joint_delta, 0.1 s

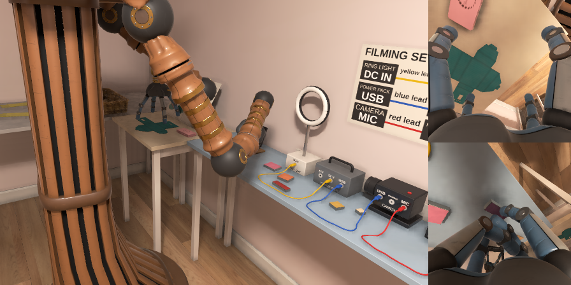R joints 29 29 -67 99 44 -97 -51, 582 48 47, -6 34 -94, -16 93 34, 0, tips 0 32 116, 13 0 181, 0 -6 152, -13 0 181. L joints -22 53 103 127 -53 -103 -16, 348 551 108, 0 0 -100, 0 -100 0, 195, tips 0 110 179, 110 0 179, 0 -110 179, -110 0 179. Torso joints 383. Camera -146 -1084 599, 43 83 -35, 90 -44 5

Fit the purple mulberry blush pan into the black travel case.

R499502501503501498502501t500501502i494500497m500497497r507500497
